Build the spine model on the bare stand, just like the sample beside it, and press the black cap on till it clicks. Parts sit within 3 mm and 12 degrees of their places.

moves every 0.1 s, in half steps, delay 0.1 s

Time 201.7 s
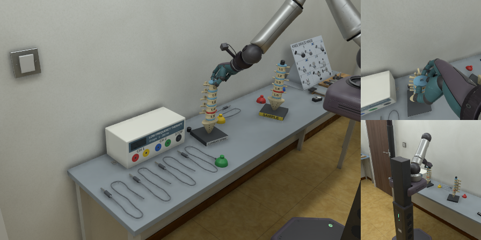C527 R542634603448585495489500599019t517522607i517569608m506544568r490541561l478540555e628522586

Rt499495500i500504499
Rt497494500i499508499m500500502r500500501l500500501
Rt499496500i499507500m500500504r500500502l500500502
Rt500499500i499504500m500500505
Rr500500502
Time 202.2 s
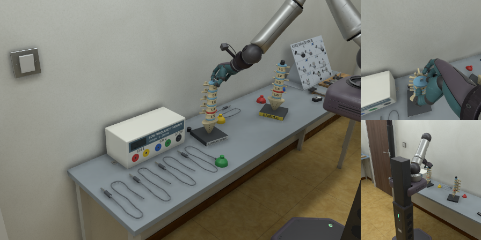C527 R542634603448585495489500599029t515516607i516577607m506544570r490541562l478540556e628522586

R504494501m500500503r500500502l500500502
R506484502r500500502
R516474502
R532464504r500499501l501500501
R554462504r500499501
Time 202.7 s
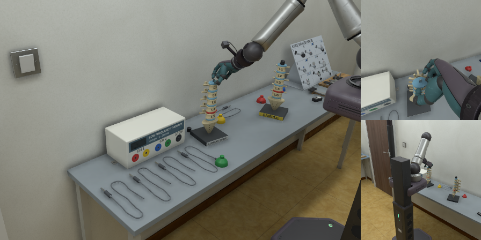C527 R543631603448585495489500599029t516517607i516577607m506544574r490541565l478540559e630520586

R571464507
R579472508r500500501l500499501
R576478508r500500501
R558486505
R534492505
